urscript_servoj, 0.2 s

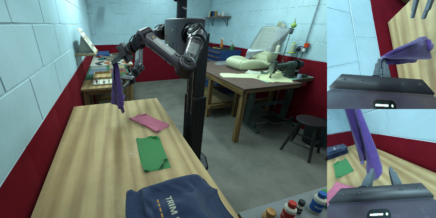R joints 61 64 -122 112 36 -5 60, 480 -133 1039, 73 61 -31, 64 -77 0, 42. L joints 49 40 -39 120 -65 -37 5, 547 32 1256, 65 -51 -56, -45 34 -83, 2. Torso joints 911. Base. Camera 771 1189 1463, -40 -82 -42, -90 44 0
servoj([1.0653, 1.1255, -2.1209, 1.9477, 0.6245, -0.0899, 1.0458]) # right
rq_move(158) # right
servoj([0.8578, 0.6914, -0.6834, 2.0961, -1.1283, -0.6376, 0.0905]) # left
rq_move(251) # left
set_torso([0.911])
set_base([0.000, 0.000, 0.0000])

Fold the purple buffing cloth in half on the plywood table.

servoj([0.8581, 0.6918, -0.6834, 2.0962, -1.1285, -0.6371, 0.0894]) # left
rq_move(255) # left
set_base([0.000, 0.000, -0.0001])
